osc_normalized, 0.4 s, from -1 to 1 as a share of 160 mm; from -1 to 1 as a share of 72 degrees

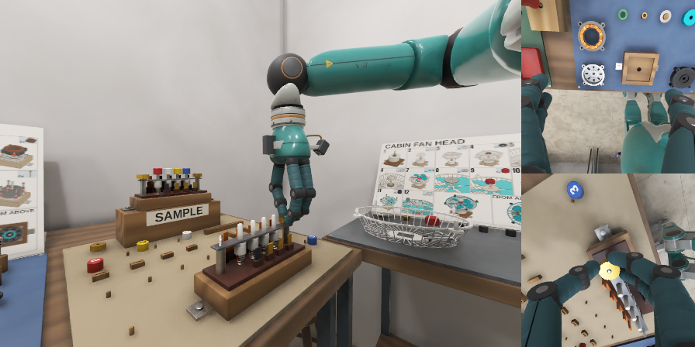R 364 -346 83, 0 -1 -100, -93 38 -1, 15, tips 0 -18 145, 12 8 144, -12 20 147. L 423 285 272, 0 0 -100, 0 -100 0, 126, tips 0 75 145, 12 -74 147, -12 -74 147. Base. Head -46 1. Camera 159 -65 160, 70 -72 -2, -72 -70 0

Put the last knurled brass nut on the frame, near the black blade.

[0.220, 0.163, 0.210, 0.007, -0.002, 0.004, 0.54, 0.000, -0.035, 0.001, 0.000, 0.073, 0.006, 0.000, 0.011, -0.006, 0.000, 0.000, 0.000, 0.000, 0.000, 0.000, -1.00, 0.000, 0.000, 0.000, 0.000, 0.000, 0.000, 0.000, 0.000, 0.000, 0.000, 0.000, 0.000, 0.000, 0.000]
